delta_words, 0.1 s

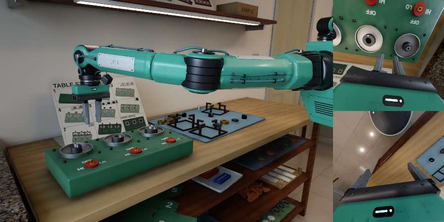R 775 86 1220, 1 100 0, -100 1 -8, 110. L -248 228 780, 0 100 -1, -77 -1 -64, 28. Base. Camera 381, 0 24 97, 100 0 0

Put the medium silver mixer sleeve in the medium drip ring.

R right 0 tipaway 0 L right 31 down 2 away 50 tipaway 0 B500500500
